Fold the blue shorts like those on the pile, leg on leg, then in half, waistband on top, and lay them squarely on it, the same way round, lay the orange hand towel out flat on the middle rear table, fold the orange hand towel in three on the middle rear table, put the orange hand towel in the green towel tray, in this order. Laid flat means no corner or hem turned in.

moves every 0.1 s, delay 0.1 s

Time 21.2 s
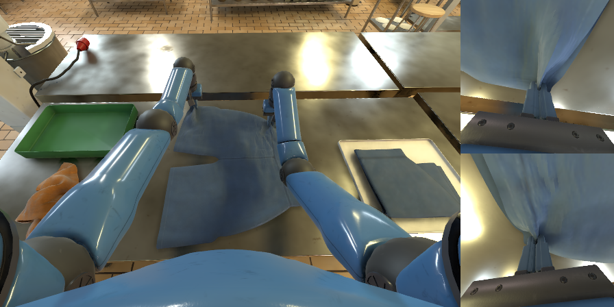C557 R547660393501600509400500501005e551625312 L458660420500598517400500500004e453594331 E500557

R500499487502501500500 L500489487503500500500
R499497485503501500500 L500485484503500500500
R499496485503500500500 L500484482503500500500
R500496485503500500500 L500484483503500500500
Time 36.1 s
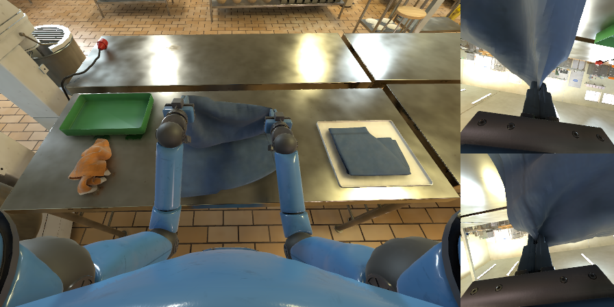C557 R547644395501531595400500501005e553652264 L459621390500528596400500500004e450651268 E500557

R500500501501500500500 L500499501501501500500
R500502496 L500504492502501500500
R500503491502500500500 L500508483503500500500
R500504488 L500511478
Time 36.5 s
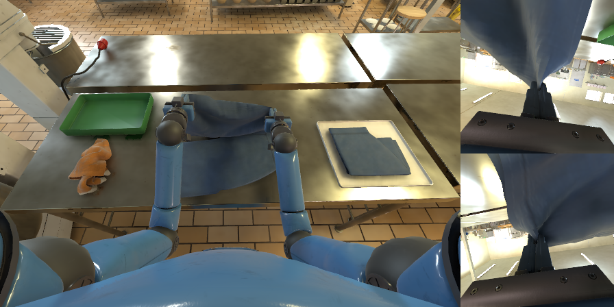C557 R547644396501530595400500501005e553652264 L459621390501526597400500501004e450651269 E500557

R501507486502500500500 L499515474502500500500
R501509486 L499517472503500500500
R501509486502500500500 L499519472
R500509486 L499519473502500500500
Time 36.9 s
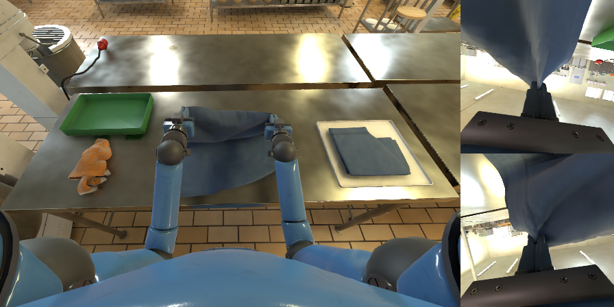C557 R547648390501527596400500501005e553653258 L458628379501523597400500501004e448654255 E500557

R500510487501500500500 L499519476502500500500
R500510489502500500500 L500519479502500500500
R500509490 L500520481502500500500
R500510490501500500500 L500521482502500500500
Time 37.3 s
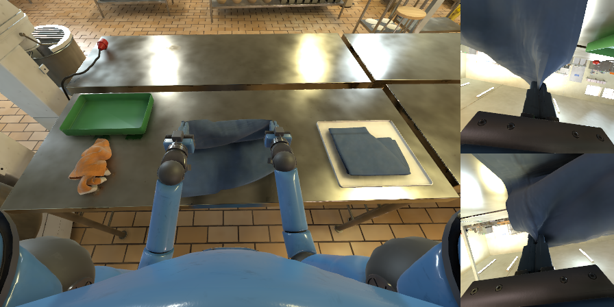C557 R547652385501525597400500500005e554654251 L458637369501520598400500501004e446654239 E500557

R500510490502500500500 L499523482502500500500
R500511490 L499524483502500500500
R500512490501500500500 L499525483502500500500
R500512490501500500500 L500526483502500500500
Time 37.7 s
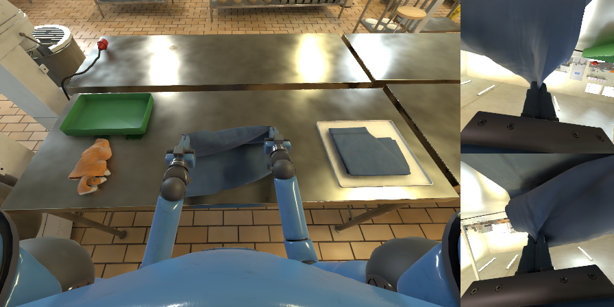C557 R547657380500523597400500500005e555654245 L458647361501517599400500501004e443652227 E500557

R500512490502501500500 L500527484502500500500
R501512491 L499526486502499500500
R500507495501500500500 L499516491
L500505497
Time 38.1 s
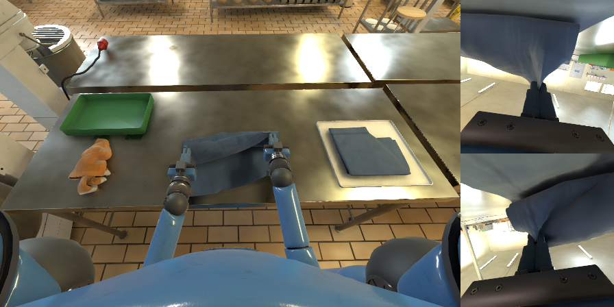C557 R547662376501521598400500501005e555654240 L458659354501514599400500501004e441650218 E500557

L500500500500500500500
hold
hold
hold
hold
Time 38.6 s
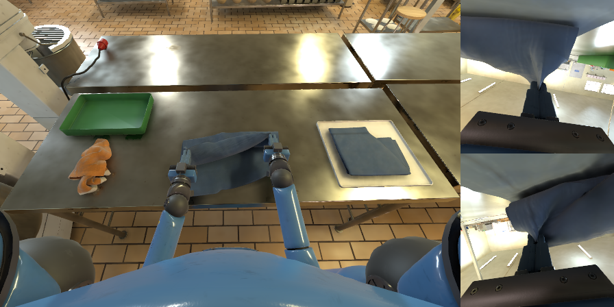C557 R547662376501521598400500501005e555654239 L458659354501514599400500501004e441650218 E500557

hold
R501499499 L500499500
hold
hold
R500500500
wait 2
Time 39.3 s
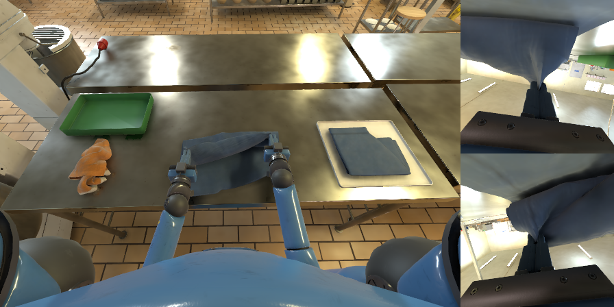C557 R547662376501521598400500501005e555654239 L458659354501514599400500501004e441650218 E500557

hold
R500503498498500501500 L499504497497500500500
R500507495496500501500 L499509495494500500500
R501509493495500500500 L500512493493500500500
R501510492494500500500 L500514492491500500500
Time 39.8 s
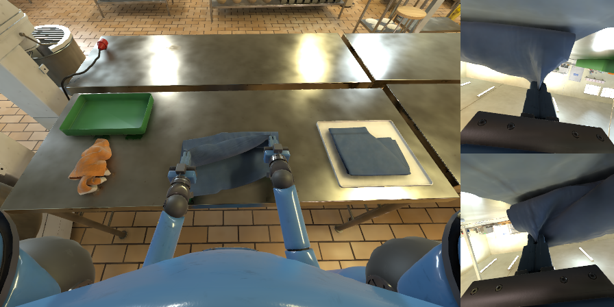C557 R547664375501525597400500501005e555654239 L457662353501520598400500501004e441649217 E500557

R500510492493500500500 L499515491490500500500
R500511492493500500500 L499515492491500500500
R500510493494500500500 L499514493492500501500
R500508494495500500500 L499511495493500501500
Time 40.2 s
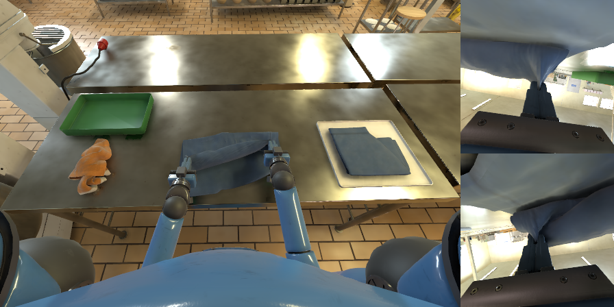C557 R547669371501534594400500501005e555654237 L457668349501533595400500501004e441649215 E500557

R500504497 L500506497496500500500
L500501499
hold
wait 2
R500500495 L500500496
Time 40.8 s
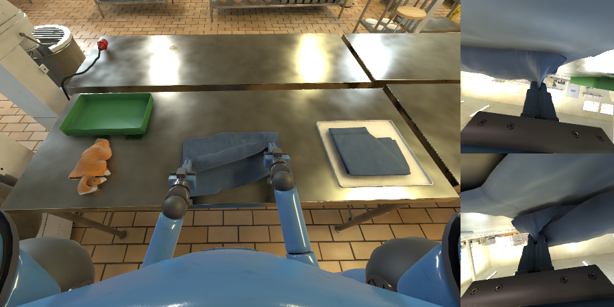C557 R547671370500537593400500501005e555654236 L457670348501537593400500501004e441649215 E500557

R501500491500500500540 L500500494500500500540
R501499493500500500540 L500499495500500500540
R500499497500500500540 L500499498500500500540
R500500500500500500540 L500500500500500500540
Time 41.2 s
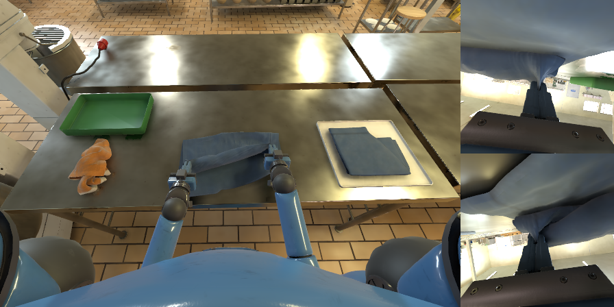C557 R547670368500537593400500501005e556653234 L457670346501538593400500501004e440648214 E500557

R500500501500500500540 L500500500500500500540
R500500501500500500528 L500500500500500500527
hold
hold
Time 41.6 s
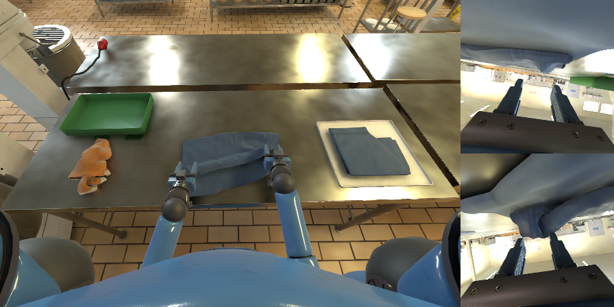C557 R547671368500537593400500501045e556653234 L457670346501538593400500501057e440648213 E500557

hold
hold
hold
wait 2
R500496492 L499496492
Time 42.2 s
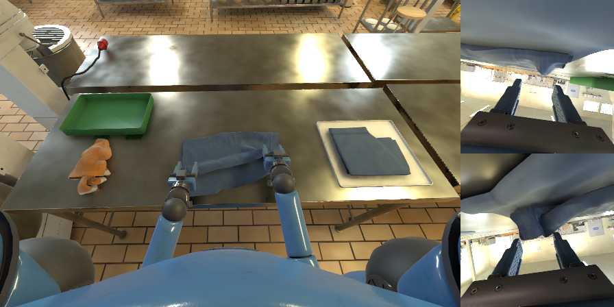C557 R547671368500537593400500501057e556653234 L457670346501538593400500501056e440648214 E500557

R500491484499500500500 L499492484499500500500
R500486479498500500500 L499489479
R501484477 L499487477499500500500
R501482476499500500500 L499484478498500500500
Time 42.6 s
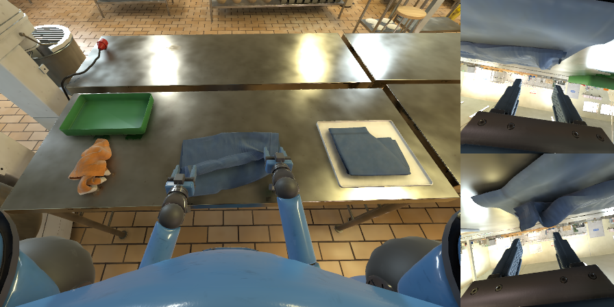C557 R547666361500539592400500501057e556653229 L457667339501539592400500501056e438646208 E500557

R501481476497500500500 L498483481497499500500
R501479477494500500500 L499481485495499500500
R501477478492500500500 L499480488492500500500
R501477481491500500500 L499479491491500500500
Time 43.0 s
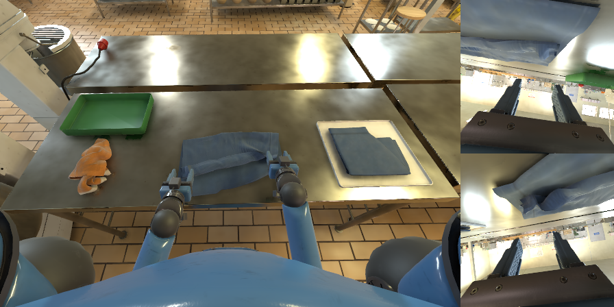C557 R548657350500545589400500500057e558651221 L456659331500545590400500500056e435642202 E500557

R502479483491500500500 L499481493491500500500
R502480486492500500500 L500488496494500500500
R502483490494500500500
R501491495496500500500
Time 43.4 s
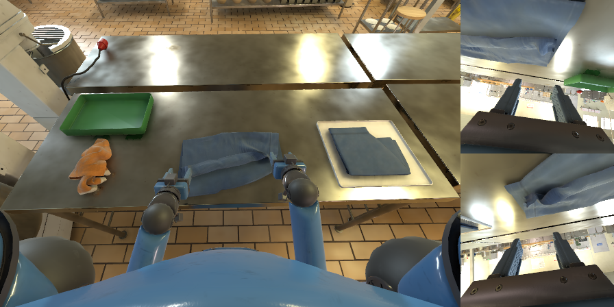C557 R548648343500555583400500500057e557651223 L456652328500554584400500500056e436644205 E500557

R500497498
L500499500
hold
hold
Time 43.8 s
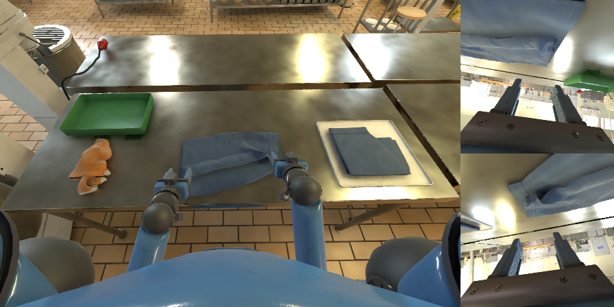C557 R548647342500558582400500500057e557652225 L456652328500554584400500500056e436644205 E500557

hold
R500500501
hold
R500500501
hold
R500500500
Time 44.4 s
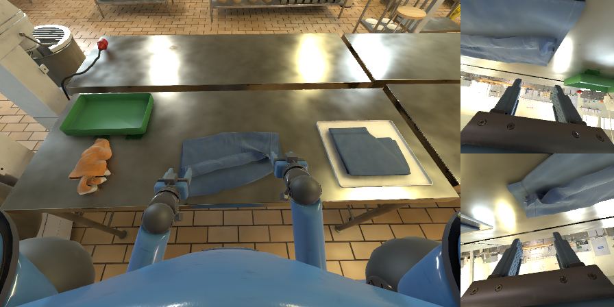C557 R548647342500558582400500500057e557652225 L456652328500554584400500500056e436644205 E500557

hold
R498502503499500500503 L500501504498500500503
R495505510496500499500 L501503511495500499500
R493509516493499499507 L502505516493499498507
R491511519492499499500 L502507520492498498500
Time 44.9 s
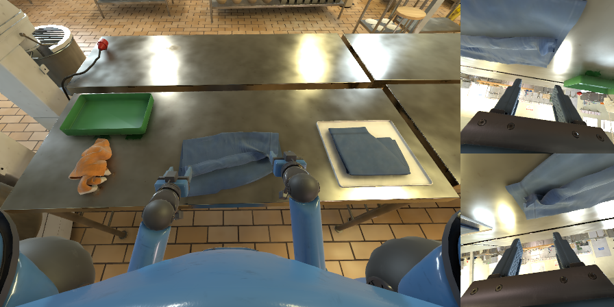C557 R547648345501559580400500501057e557653229 L456653331500556583400501500056e438646210 E500557

R489513521491499499509 L502509522490498498512
R488514522490498499500 L503509523489498498500
R488514522489498498506 L503509523488498498506
R486515522488498498500 L503511523488497498500
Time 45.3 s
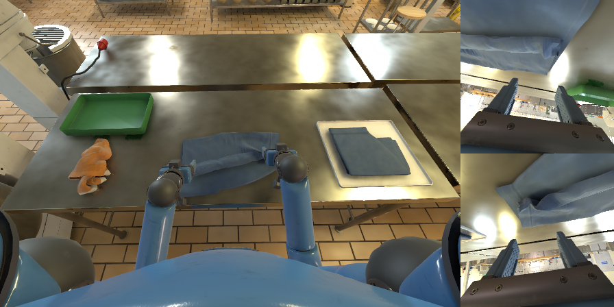C557 R543653353500570572400502498070e555654244 L457656340500568574400503497068e443652226 E500557

R485516522488498499506 L503512523487497498506
R485517522487498499500 L504513523487498497500
R484518522487498498505 L504514523487497497505
R482518522487498498500 L504515521487497498500
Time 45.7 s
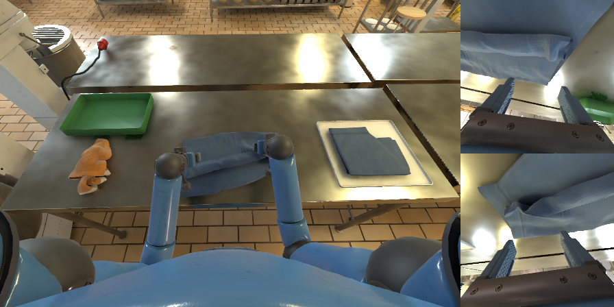C557 R537661363500582557400504495082e551652262 L459662350500580559400506492080e447654247 E500557

R481517522488498499503 L505515520487497498504
R480516521488498499500 L506514520487497498500
R480516519488498499503 L507514519487497499503
R483516517489498500500 L506515516488498499500
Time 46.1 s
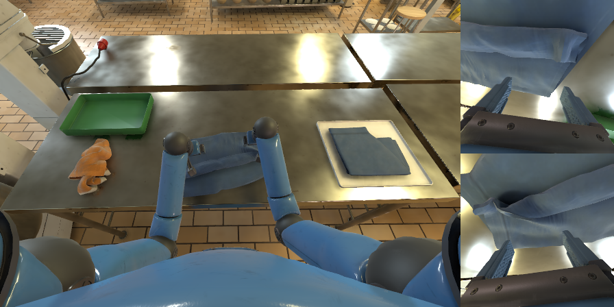C557 R528669373501592540401505491090e546647278 L461669360500591542401507486089e450652265 E500557

R488516512491498500500 L505516511490498499500
R493516505493498500500 L503516506491498499500
R497517501495499500500 L501518502494498499500
R499519500 L500519500
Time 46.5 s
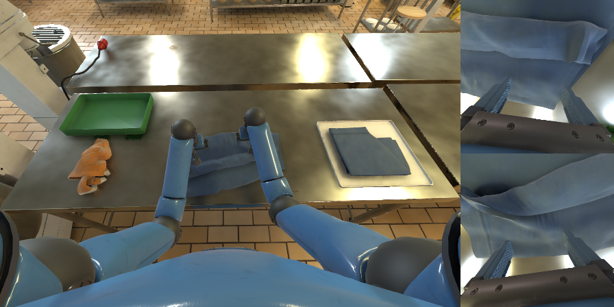C557 R523676378500596526401504487093e543642288 L463676365500597526402505482092e452649276 E500557

R500515500 L500516499500500500500
R500507499500500500500 L500507499
L500501500
hold
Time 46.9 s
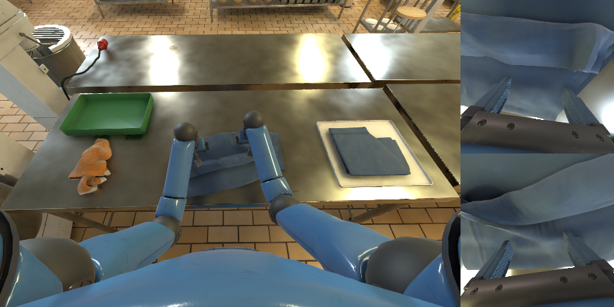C557 R522683379500597524401504487093e543642289 L463682365500597524402505481092e451649275 E500557

hold
R501500494 L501500493
R501499487 L501500486
R501499483 L501499481
R501499480 L502499479
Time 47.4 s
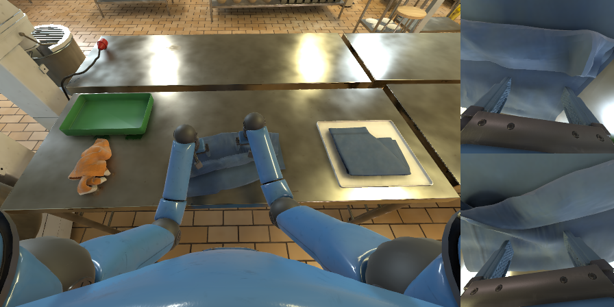C557 R523683376500597524401504487093e543643286 L463683362500597524402505481092e451650272 E500557

R501500478 L502500477
R501500478 L502500475
R502500477 L502500474
R502500477 L502500475
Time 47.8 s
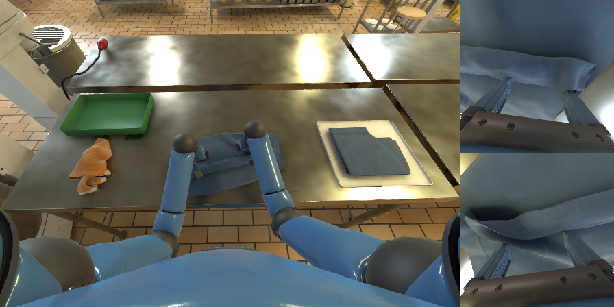C557 R523682367500597525401504487093e545647279 L464682352500597525402505481092e450652264 E500557

R502500478 L502500476
R502500480 L501500478
R501500483 L501500481
R500500486 L501501485
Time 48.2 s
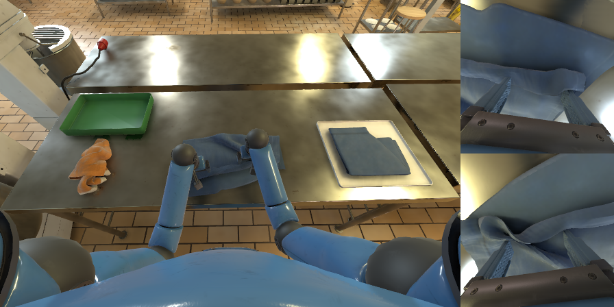C557 R524682357500597525401504487093e546650270 L465682342500597525402505481092e449654255 E500557

R500500492 L501501492
R501500498 L501500497
hold
hold
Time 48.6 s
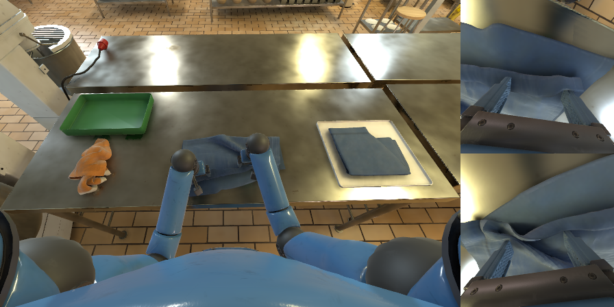C557 R524682354500597525401504487093e547651267 L465683338500597525402505481092e448654251 E500557

hold
hold
R500498499500500497500 L500500499
R501496499500500494500 L500500498
